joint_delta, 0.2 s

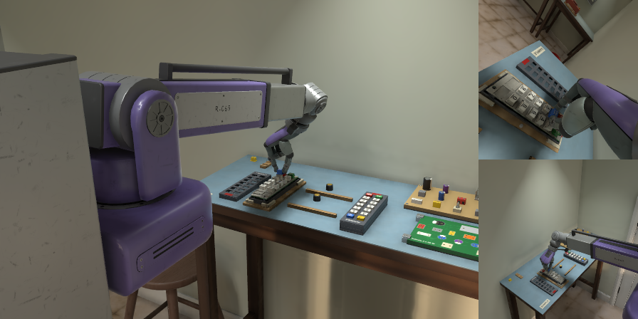R joints 3 80 150 33 -78 -100, 678 66 62, 9 -9 -99, 2 100 -9, 0, tips 15 36 122, 16 62 122, 7 32 71, -8 28 65, -17 31 57. Torso joints 681. Base. Camera -459 -572 559, 78 53 -34, 56 -83 -3

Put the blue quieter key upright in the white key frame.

R488495447474489514500t501511496i502489497m500501499r499501499l500500501 B500500500
